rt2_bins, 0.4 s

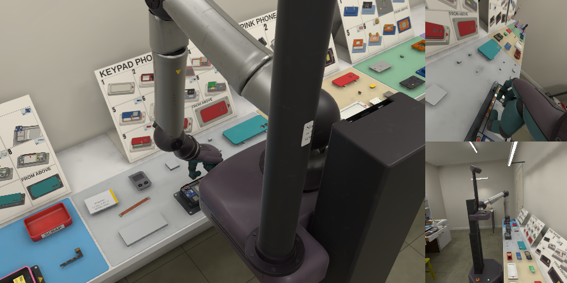R 412 -7 42, -1 2 -100, 7 -100 -2, 14, tips 17 27 106, 18 67 108, 7 44 69, -10 41 61, -22 40 55. Base. Camera -321 424 904, 64 -40 -66, -55 -84 -2

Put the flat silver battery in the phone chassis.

0 148 185 137 125 127 201 184 127 121 128 127 135 128 128 128 130 128 127 131 128 128 129 128 128 128
